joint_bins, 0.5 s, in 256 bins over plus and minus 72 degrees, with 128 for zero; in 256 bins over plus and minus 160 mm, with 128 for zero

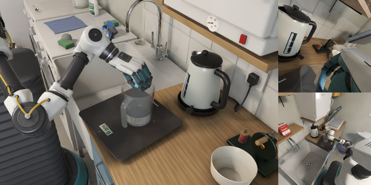R joints 10 57 129 16 -99 70, 442 -463 1079, 24 -14 -96, 62 -74 26, 36, tips 14 20 124, 21 72 126, 5 71 125, -13 65 122, -27 67 110. Torso joints 352. Camera 92 -1108 1605, 37 70 -61, 88 -47 0

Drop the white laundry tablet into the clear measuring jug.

125 127 128 126 130 129 55 128 128 128 128 128 128 128 128 128 128 128 128 128 128 128 128
